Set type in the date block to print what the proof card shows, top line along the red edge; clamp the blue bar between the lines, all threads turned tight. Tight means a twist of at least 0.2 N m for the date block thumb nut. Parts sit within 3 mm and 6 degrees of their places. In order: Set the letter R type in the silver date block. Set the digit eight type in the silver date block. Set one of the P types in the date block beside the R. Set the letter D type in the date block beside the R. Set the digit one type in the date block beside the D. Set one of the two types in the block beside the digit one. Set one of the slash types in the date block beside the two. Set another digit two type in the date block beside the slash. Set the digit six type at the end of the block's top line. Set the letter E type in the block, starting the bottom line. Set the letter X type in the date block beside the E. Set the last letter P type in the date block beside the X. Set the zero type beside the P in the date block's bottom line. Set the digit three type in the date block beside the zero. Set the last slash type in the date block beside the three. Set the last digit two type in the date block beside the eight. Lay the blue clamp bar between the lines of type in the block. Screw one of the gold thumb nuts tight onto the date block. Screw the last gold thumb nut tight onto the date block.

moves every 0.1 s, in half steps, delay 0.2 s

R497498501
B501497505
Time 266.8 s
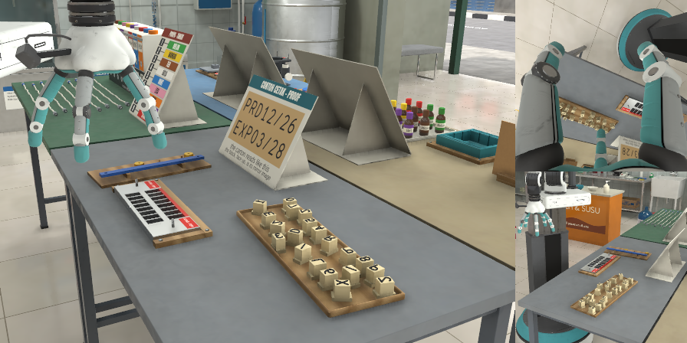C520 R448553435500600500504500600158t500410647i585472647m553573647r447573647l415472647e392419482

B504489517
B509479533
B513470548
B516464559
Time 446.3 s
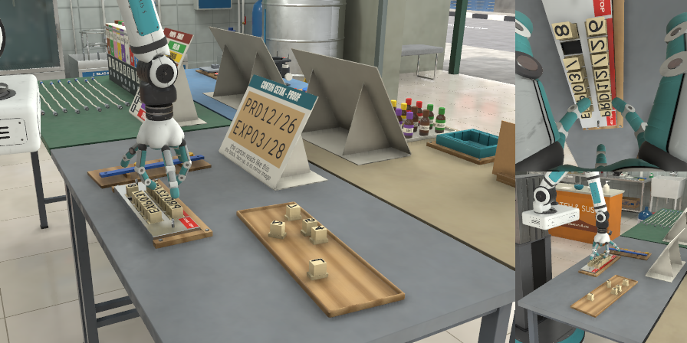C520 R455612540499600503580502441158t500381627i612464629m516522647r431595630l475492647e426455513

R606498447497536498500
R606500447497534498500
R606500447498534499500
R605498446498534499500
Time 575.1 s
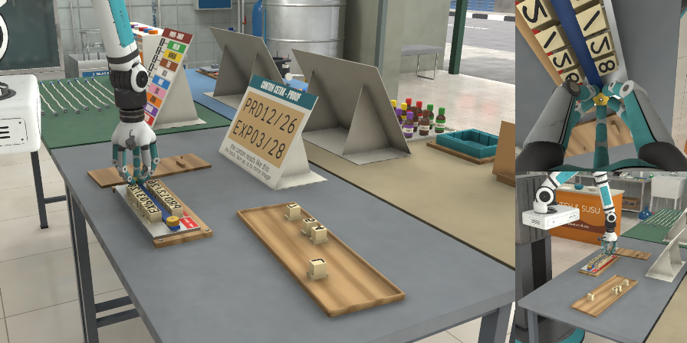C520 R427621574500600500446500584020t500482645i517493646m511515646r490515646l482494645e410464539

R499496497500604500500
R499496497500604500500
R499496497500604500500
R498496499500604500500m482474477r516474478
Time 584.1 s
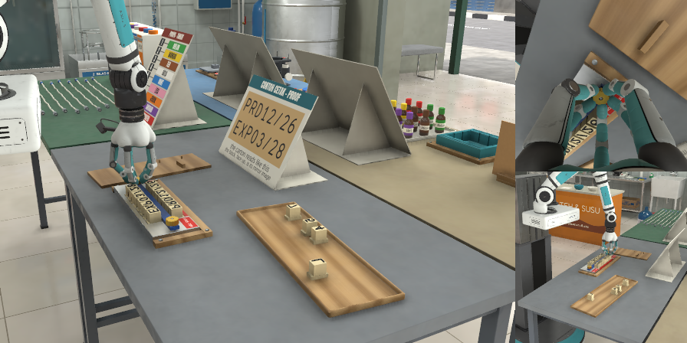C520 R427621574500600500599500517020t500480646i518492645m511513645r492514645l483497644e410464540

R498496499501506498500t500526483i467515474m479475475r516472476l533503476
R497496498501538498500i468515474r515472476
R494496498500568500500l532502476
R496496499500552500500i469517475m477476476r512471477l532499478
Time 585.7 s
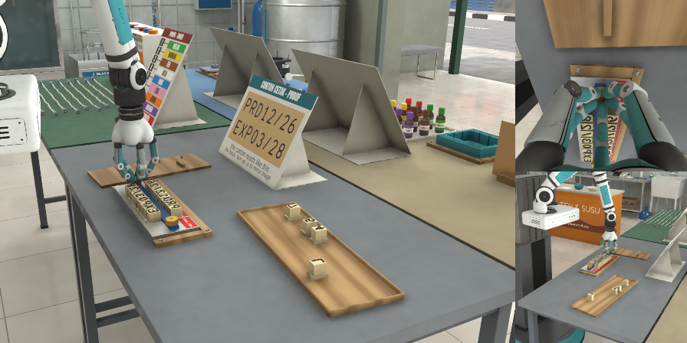C520 R427620574501600500592500460012t500485644i515495644m510510644r494513644l483499645e409463539

R497506498499496502500t500498499i497501497m498501498r498498498l504498497
R497506498500492500500t500489503i509497502m505510503r491507503l493494502
R495506497500482500500t500488503i511496503m507512504r490509503l491493502
R495502497500450500500t500486504i513496504m508513504r489511504l490492503
R497500498500416500500t500489503i507498502m504507502r494507502l493494502
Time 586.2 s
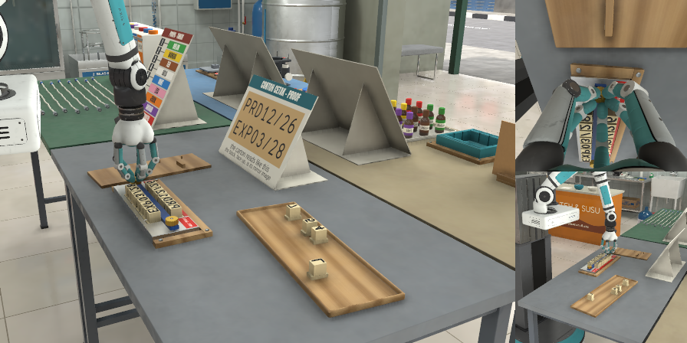C520 R427620575500600500594500465018t500483643i517495644m510514644r491514644l481497644e409464539

R498494499500400500500t500498501i502499501m501502501r499502501l498498501
R499494497500396500500t500502500i499500500m500499500r501499500l501500500
R499496497500396500500
R498498499500404500500
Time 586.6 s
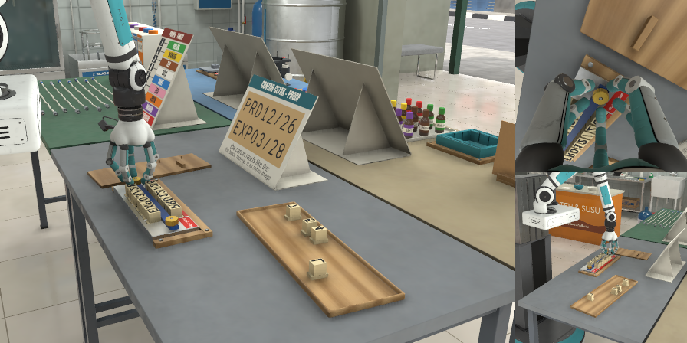C520 R427620575500600500596500526041t500471647i527491647m516523647r483523647l473490647e409463539

R498498499500440500500
hold
hold
Rl500501500
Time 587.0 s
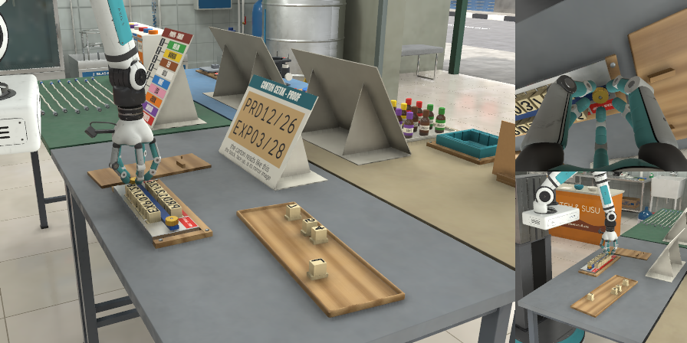C520 R427620575500600500568500574038t500473647i526492647m516522647r484522647l474491647e409463539

Rt500502500i498501500m499499500r502498500l502501500
R499502497t500506500i495502500m497496500r504495500l505502500
R498506496500502500500i495502500
R498504496500504500500t500506500i494502500m497496500r504495500l505502500
R499500497500504500500t500505500i494502500m496496500r503495500l505502500
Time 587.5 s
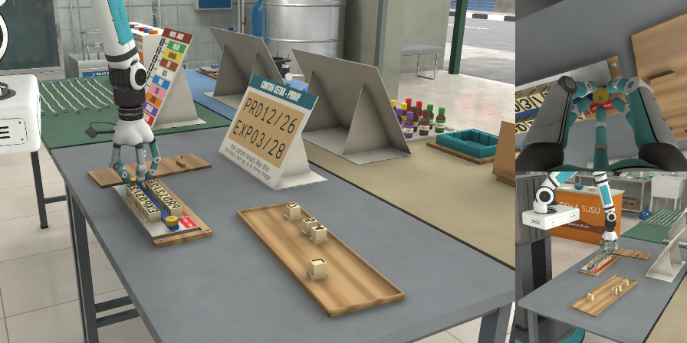C520 R427621575500600500568500573032t500476647i523493647m515520647r486519647l477492647e409464539

R499498497500508500500m496496500l505502500
R498498499500516500500t500508496i489503494m493491494r507490493l511503494
R498500499500534500500t500514491i480506487m488484487r513482486l519506487
R499500497500548500500i482506488m489485488r512483487l518505488
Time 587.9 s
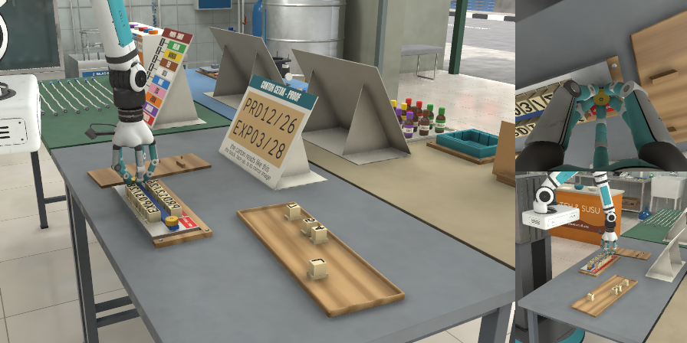C520 R426621575500600500573500568023t500481647i518494647m512516647r489516648l481494647e409464540

R499498497501534498500t500508495i489506493m493491494r507488492l512502493
R498496499501514498500t500511494i486510490m488489492r507483490l516501492
Rt500516491i479513485m483485487r509477485l521502487
Rt500519488i476515481m480481482r511474481l526503483
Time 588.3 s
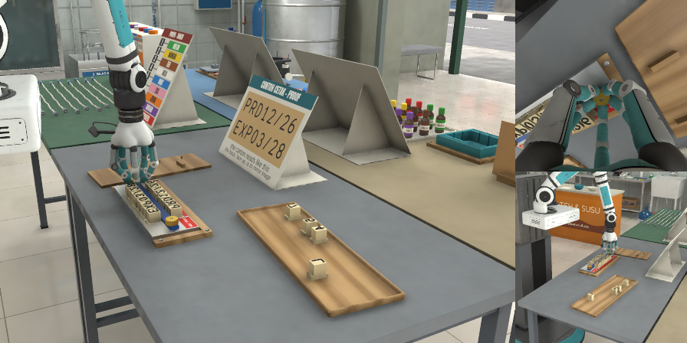C520 R427622574500600500587500549022t500482646i517491646m514514646r492517646l482496645e409464540

R498496499500504500500r511473481
R498496499500526500500m481482483l526502483
R498496499502544501500t500519488i476516481m480481482r511472480l527502482
R500496500502534501500t500520488i476518481m479481481r510470479
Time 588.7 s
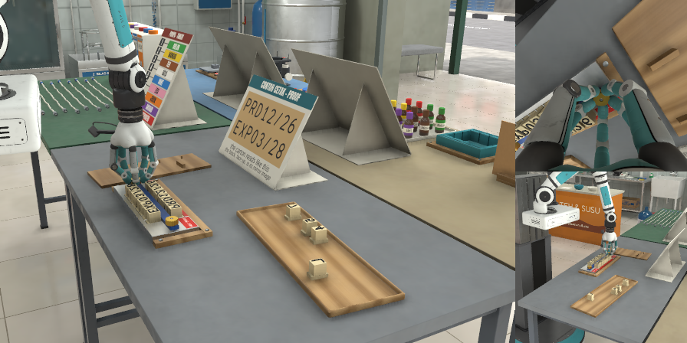C520 R426622574500600500589500546021t500482645i516491645m513513645r492517646l483496645e409464540

Ri476520480m477482481r508469479l528500482
Rt500520487i477520480r507468478l529499481
Ri478520481m477484482r507467479l530498481
Ri478520481r506467478l530497481
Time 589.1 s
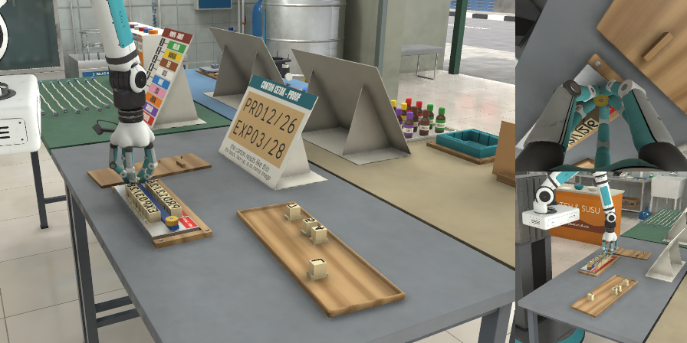C520 R426622575500600500596500529020t500482645i515491645m514512645r494518646l482497645e409465540

Rm476485482
R498494496
Rt501521487i476515481m476486482r506467478l531497480
hold
Rr506466478l532496480
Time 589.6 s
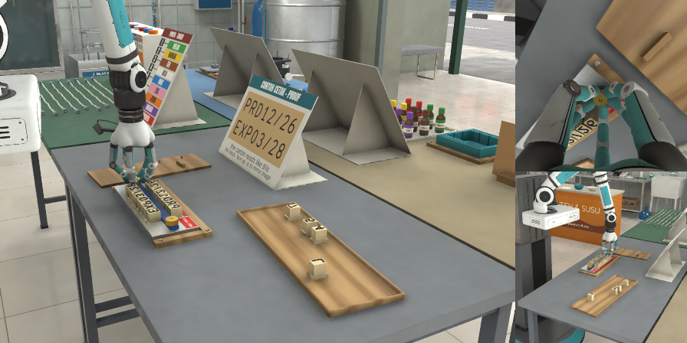C520 R427622575500600500596500530020t500482646i517496645m513512645r493517646l482495645e409464540

hold
Rt501521486i477514482m476487483r505465477
R499494494500518500500
R499494494500542500500
R498494496500544500500
R498494496500526500500t501522486i478515483m475488484r504465477l532498479
Rt501520487m474488482r510467476l529509478
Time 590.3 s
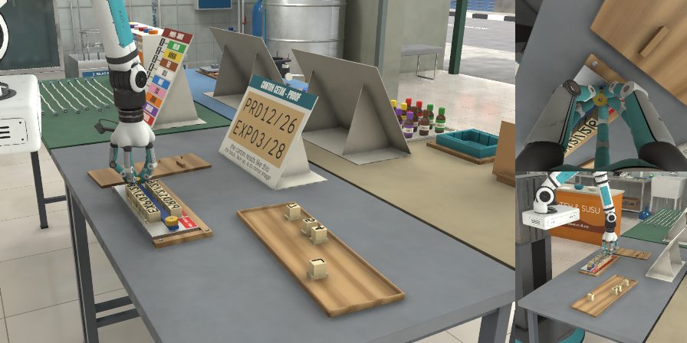C520 R427621575500600500599500513020t500482645i517495645m513512645r490515646l482494646e409464540

Rt501519488i481513485m476486482r513466475l518522484
Ri487506491m483488487r517467474
Rl518523483
R500500490498516499500i488504492m485489488
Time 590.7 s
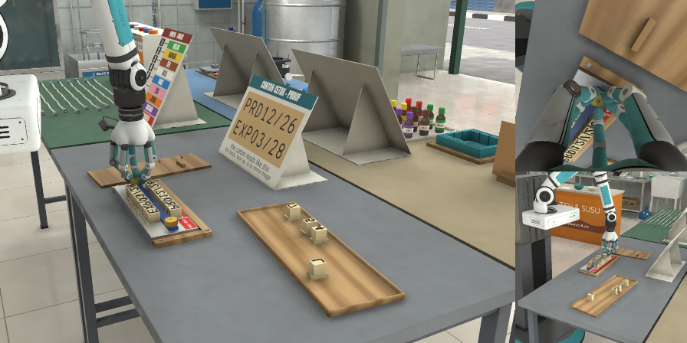C520 R427621576500600501600500507019t500484644i510500641m505512642r483516648l491484642e409464539

R498500489498540499500t500517489i489504493m485489489
R498500489500544500500t500515491i482503486m490481485r524474477l517521485
Rt500512492m490482485
R497502491497508501500t500511493i483503487m489483486r520473478l517520485
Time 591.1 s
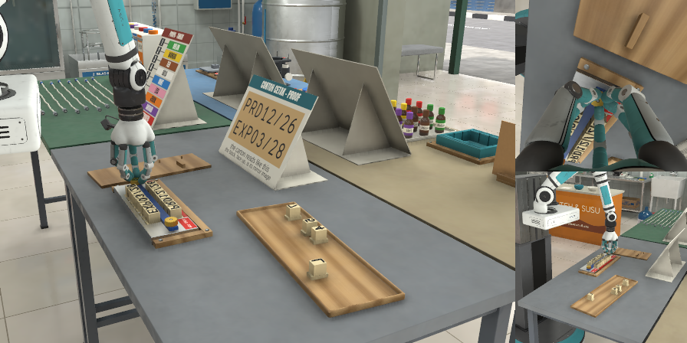C520 R427620576500600501599500490016t500488642i510499642m506512643r485518648l489484643e409464539

Ri484504488m489484487r517474480l517519486
hold
R497504491497514501500t500511493i485504488m489485487r513475483l516519487
R497504491499536502500
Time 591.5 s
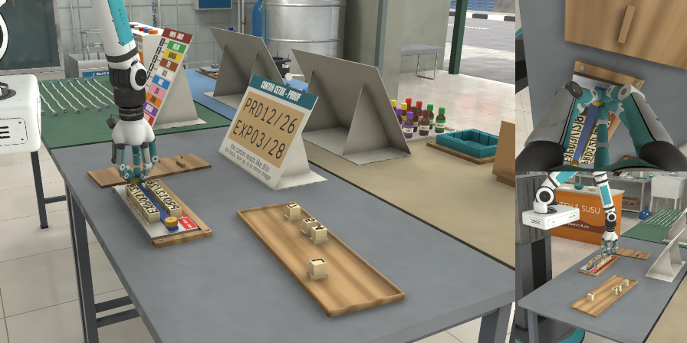C520 R427620575500600501599500483014t500488643i510498642m507511643r492518646l489484643e409464539

R496504492500540500500
R496504492500522500500
Rt500510494
hold
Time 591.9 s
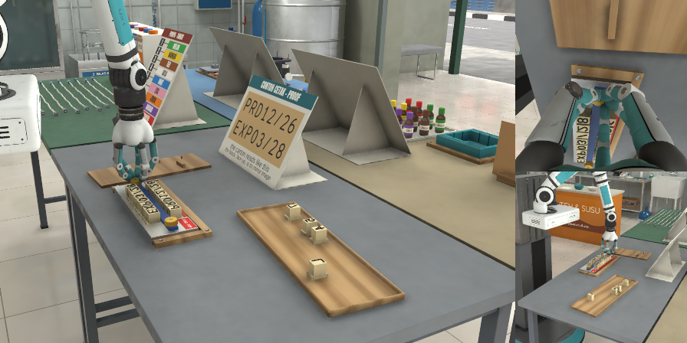C520 R427620575501600501593500462014t500489642i510497642m510510643r496519645l488486644e409464539

Ri484505488r509475484
R497502493t500507495i487504490m488488489r510479486l516512488
R497500493t500497500i499500497m495498496r503490494l505507495
R497496493t500485503i513496503m504510502r494503500l491502501
R496494492t500481504i518494504m507515503r490508501l485500502
R496486495i518495505m509517504r488510502l484500503
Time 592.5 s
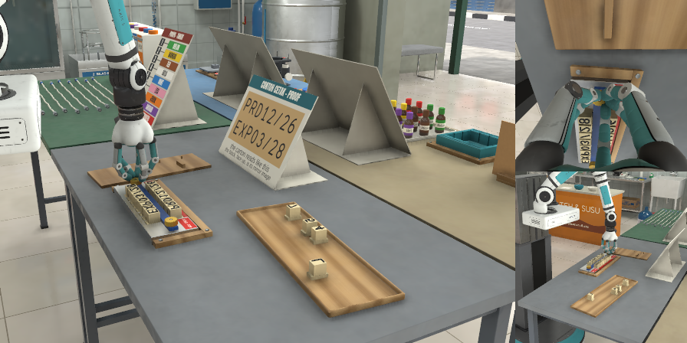C520 R427620575500600501592500462016t500486642i512496642m510511643r496519644l487486643e409463539

R498476499t500492502i511497503m506510503r488505502l488503503
R499460497m502503501r493501501
R498442496r497498501l498503501
R499430497r500499500l500501500
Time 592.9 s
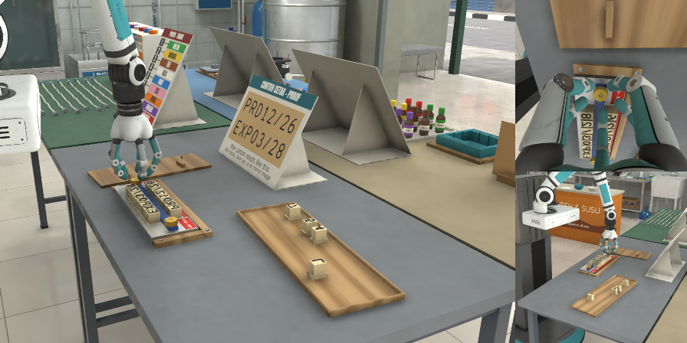C520 R427615575500600501592500462046t500470646i529491647m518526647r482526646l471490647e407460536

R498424499
R499426497
R499434497
R499452497
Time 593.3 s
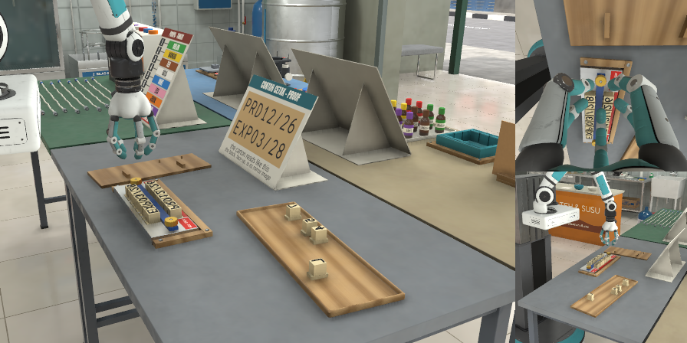C520 R426599574500600501592500462045t500469647i529491647m518525647r482525647l471490647e402450525

R498478499
hold
hold
hold
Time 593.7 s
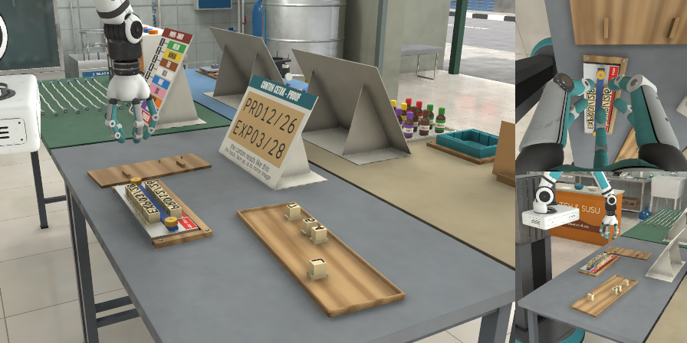C520 R426593575500600501592500462045t500469647i529491647m518525647r482525647l471490647e400447521

hold
hold
R499500497
hold
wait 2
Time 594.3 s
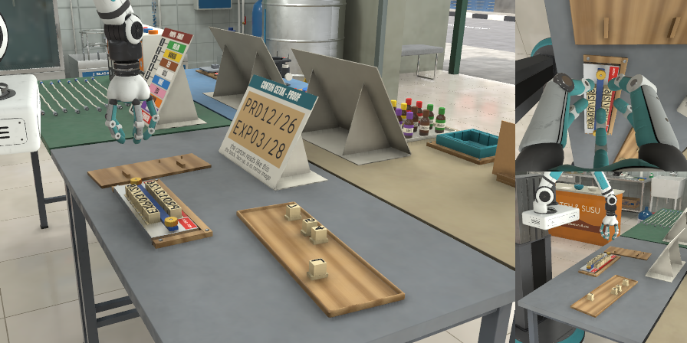C520 R426594575500600500592500462045t500469647i529491647m518525647r482525647l471490647e400448522

hold
hold
hold
hold
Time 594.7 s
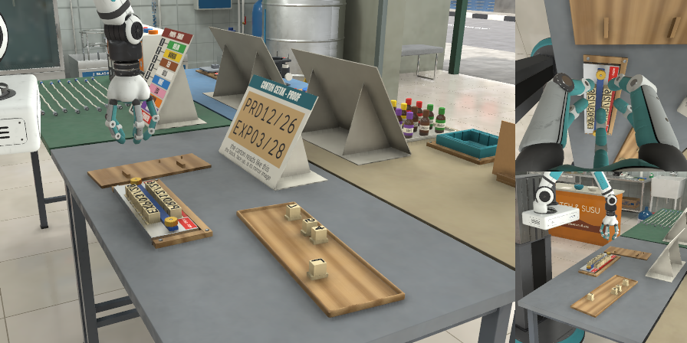C520 R426594574500600500592500462045t500469647i529491647m518525647r482525647l471490647e400448522

hold
hold
hold
hold
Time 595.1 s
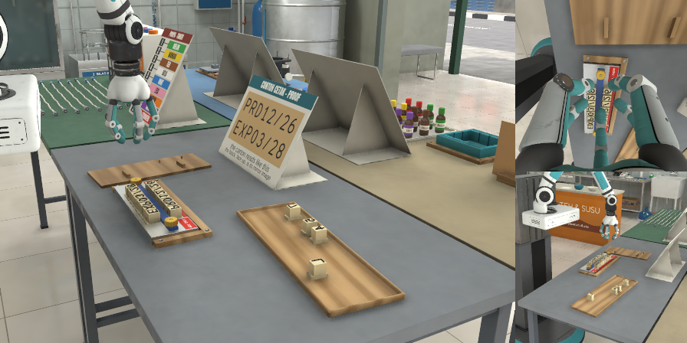C520 R426594574500600500592500462045t500469647i529491647m518525647r482525647l471490647e400448522

done
